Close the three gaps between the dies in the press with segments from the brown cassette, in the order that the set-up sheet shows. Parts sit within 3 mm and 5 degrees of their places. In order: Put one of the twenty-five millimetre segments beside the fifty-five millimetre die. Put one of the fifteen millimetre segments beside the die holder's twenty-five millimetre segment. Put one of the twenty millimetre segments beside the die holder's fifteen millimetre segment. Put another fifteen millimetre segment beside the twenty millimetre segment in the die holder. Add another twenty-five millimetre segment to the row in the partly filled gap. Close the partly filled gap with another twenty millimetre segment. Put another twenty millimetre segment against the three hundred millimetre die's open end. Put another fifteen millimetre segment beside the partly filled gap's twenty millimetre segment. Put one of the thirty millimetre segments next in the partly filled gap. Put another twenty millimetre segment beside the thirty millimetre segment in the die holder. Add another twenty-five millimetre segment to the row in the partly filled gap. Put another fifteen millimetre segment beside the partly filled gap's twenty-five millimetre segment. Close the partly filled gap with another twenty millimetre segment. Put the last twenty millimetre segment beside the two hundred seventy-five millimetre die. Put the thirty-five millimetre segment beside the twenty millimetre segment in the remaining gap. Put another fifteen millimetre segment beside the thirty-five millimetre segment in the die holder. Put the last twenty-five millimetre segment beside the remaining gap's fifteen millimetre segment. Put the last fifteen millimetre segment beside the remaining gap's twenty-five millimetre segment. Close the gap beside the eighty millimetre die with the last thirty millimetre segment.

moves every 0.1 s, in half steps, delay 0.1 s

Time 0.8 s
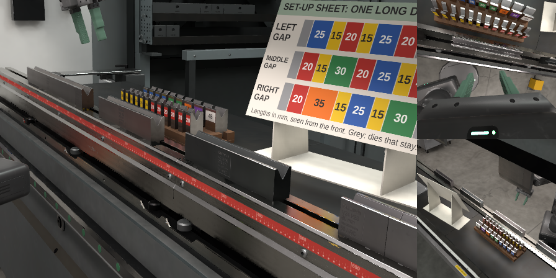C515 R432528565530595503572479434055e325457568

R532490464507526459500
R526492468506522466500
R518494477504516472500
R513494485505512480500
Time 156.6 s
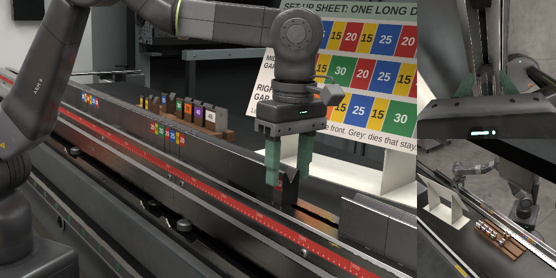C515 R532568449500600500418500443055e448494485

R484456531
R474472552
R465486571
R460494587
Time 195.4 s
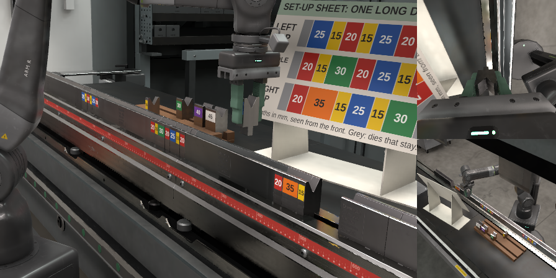C515 R519558489500600500417500444036e427483500

R541498399
R541496399
R541496399500498500500
R541498399
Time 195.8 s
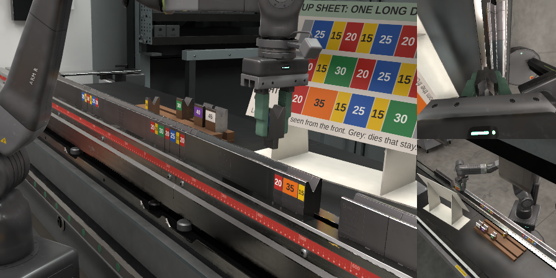C515 R529558467500600500417500444036e438488493

R541498401
R539496403
R536496411
R531498424
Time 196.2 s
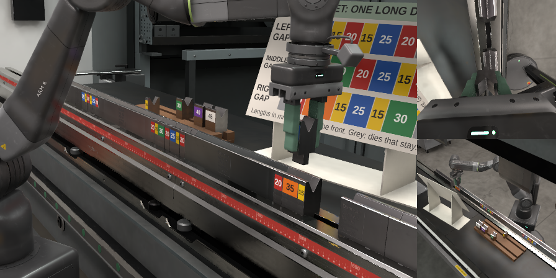C515 R538558443499600501418500443036e454498481

R524504444498500498500
R515512463
R508528477
R505546488
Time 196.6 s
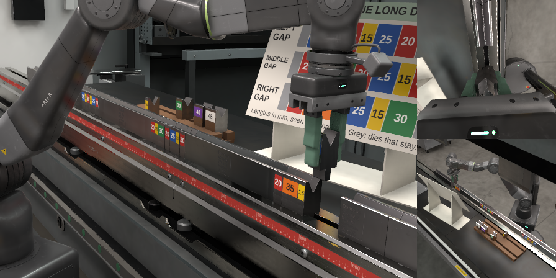C515 R543562433500600500417500443036e460504476

R502552496
R498548500
R498534502
R498520502
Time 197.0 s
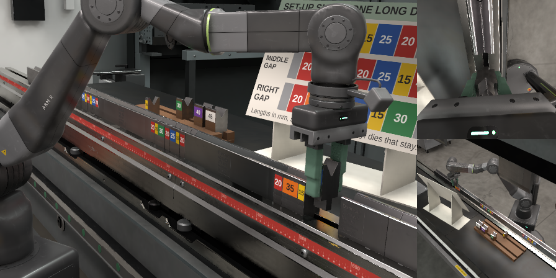C515 R543572432500600500418500443036e461505476

R498508502
hold
hold
hold
hold
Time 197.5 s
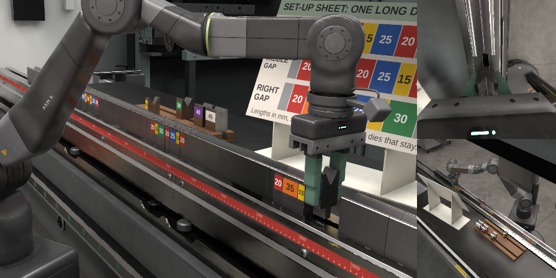C515 R543574432500600500418500443036e461505476

hold
R496496504
hold
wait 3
R498500502
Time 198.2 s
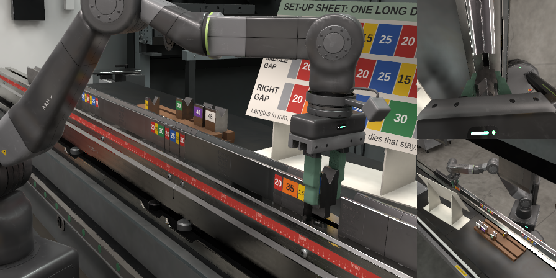C515 R543574433500600500418500443036e461504476

R496504504
R496506504
R496506504
R496508504
